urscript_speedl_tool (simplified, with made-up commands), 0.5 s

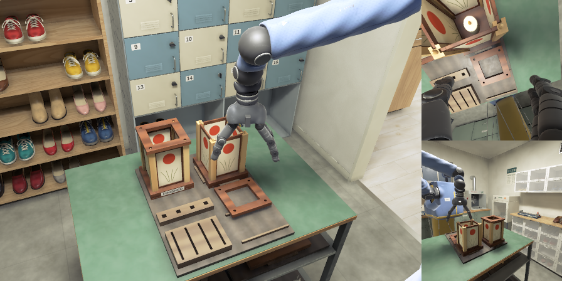R 115 683 831, 4 100 -7, 100 -4 1, 152, tips 0 -91 177, 15 90 178, -15 91 178. Base. Camera 880, 1 61 79, 100 -2 0

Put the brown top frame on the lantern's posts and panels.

speedl(in_tool([0.003, -0.001, 0.214, 0.00, -0.01, -0.74]), a=5)
rq_move(0)
set_thumb([0.000, -0.002, -0.001])
set_index([0.000, 0.000, 0.000])
set_middle([0.000, 0.000, 0.000])
set_base([0.000, 0.000, 0.000])
